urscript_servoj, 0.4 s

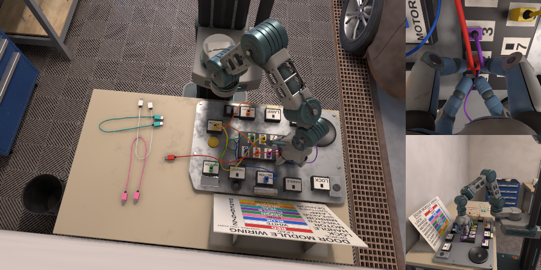R joints -12 -32 19 109 -3 53 -90, 471 296 71, -4 0 -100, -73 68 4, 20, tips 0 -24 156, 24 0 157, 0 15 153, -15 0 153. Torso joints 593. Base. Camera 830 6 1074, -38 -3 -93, -11 99 1
servoj([-0.2158, -0.5540, 0.3329, 1.9058, -0.0576, 0.9302, -1.5762])
rq_move(223)
set_thumb([0.000, -0.024, 0.156])
set_index([0.024, 0.000, 0.157])
set_middle([0.000, 0.015, 0.153])
set_ring([-0.015, 0.000, 0.153])
set_torso([0.593])
set_base([0.000, 0.000, 0.0000])

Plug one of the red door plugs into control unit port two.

servoj([-0.2156, -0.5536, 0.3303, 1.9049, -0.0560, 0.9346, -1.5765])
rq_move(193)
set_thumb([0.000, -0.029, 0.157])
set_index([0.030, 0.000, 0.157])
set_middle([0.000, 0.029, 0.157])
set_ring([-0.029, 0.000, 0.157])
set_base([0.000, 0.000, -0.0003])
